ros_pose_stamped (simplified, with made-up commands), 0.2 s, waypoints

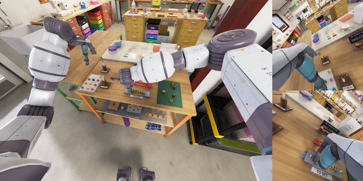R 648 79 886, -8 0 -100, 97 -21 -8, 4, tips 21 40 153, 24 74 155, 9 55 79. L 763 381 1098, 0 0 -100, -100 0 0, 119, tips 21 13 152, 30 -130 154, 6 -130 154. Base. Camera 167 4 1478, 62 4 -79, 6 -100 0
right_pose: {position: {x: 0.6483, y: 0.0791, z: 0.8864}, orientation: {x: -0.778, y: -0.627, z: 0.033, w: 0.024}}
right_gripper: {position: 0.0039}
right_thumb: {thumb_x: 0.0213, thumb_y: 0.0403, thumb_z: 0.1526}
right_index: {index_x: 0.0239, index_y: 0.0742, index_z: 0.1545}
right_middle: {middle_x: 0.0091, middle_y: 0.0550, middle_z: 0.0790}
left_pose: {position: {x: 0.7629, y: 0.3812, z: 1.0982}, orientation: {x: -0.707, y: 0.707, z: 0.000, w: 0.000}}
left_gripper: {position: 0.1190}
left_thumb: {thumb_x: 0.0214, thumb_y: 0.0135, thumb_z: 0.1519}
left_index: {index_x: 0.0299, index_y: -0.1296, index_z: 0.1536}
left_middle: {middle_x: 0.0058, middle_y: -0.1301, middle_z: 0.1545}
base: {forward: 0.0000, left: 0.0000, turn_left: 0.000}

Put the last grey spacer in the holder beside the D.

right_pose: {position: {x: 0.6471, y: 0.0788, z: 0.8804}, orientation: {x: -0.779, y: -0.627, z: 0.008, w: -0.003}}
right_gripper: {position: 0.0000}
right_thumb: {thumb_x: 0.0225, thumb_y: 0.0527, thumb_z: 0.1488}
right_index: {index_x: 0.0258, index_y: 0.0624, index_z: 0.1506}
right_middle: {middle_x: 0.0091, middle_y: 0.0550, middle_z: 0.0789}
left_pose: {position: {x: 0.7633, y: 0.3810, z: 1.0983}, orientation: {x: -0.707, y: 0.707, z: 0.000, w: 0.000}}
base: {forward: 0.0001, left: 0.0003, turn_left: 0.000}
